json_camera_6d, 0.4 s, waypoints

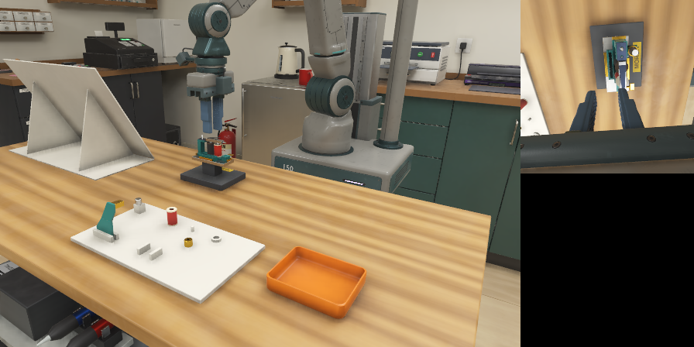R -109 -109 861, -2 93 35, 52 -29 80, 27. Base. Camera 353, 1 -93 -36
{"arm": {"position": [-0.109, -0.109, 0.861], "rotation": [-0.854, -0.199, 0.481, 0.520, -0.294, 0.802], "gripper": 0.027}, "base": [0.000, 0.000, 0.000]}

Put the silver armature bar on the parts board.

{"arm": {"position": [-0.108, -0.113, 0.887], "rotation": [-0.846, -0.203, 0.493, 0.533, -0.292, 0.794], "gripper": 0.027}, "base": [0.000, 0.000, 0.000]}
